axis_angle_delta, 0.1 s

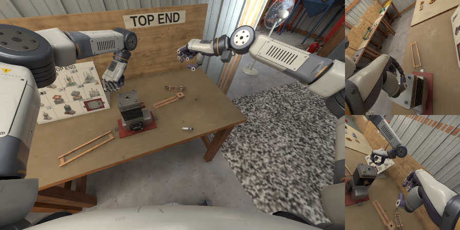R 634 -51 360, 21 45 -87, 37 78 50, 11, tips 18 29 107, 18 65 108, 6 44 74, -10 41 66, -21 39 59. L 595 262 252, -2 1 -100, 82 -58 -2, 2, tips 17 -34 106, 18 -58 108, 6 -44 65, -10 -42 57, -22 -42 52. Base. Head 0 50. Camera 127 0 635, 64 0 -77, 0 -100 0

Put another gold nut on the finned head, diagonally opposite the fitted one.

right position: 0.0 0.0 0.0; gripper: 1.1; thumb: 0.0 0.0 0.0; index: 0.0 0.0 0.0; middle: 0.0 0.0 0.0; ring: 0.0 0.0 0.0; little: 0.1 0.1 0.0
left position: 0.3 0.2 -1.3; rotation: -0.03 -0.02 1.00 2.9; gripper: 0.0; thumb: 0.0 -0.2 -0.1; index: 0.1 0.3 -0.2; middle: 0.0 0.0 0.0; ring: 0.0 0.0 0.0; little: 0.0 0.0 0.0
base: 0.0 0.0 0.0
head: -0.1 0.0
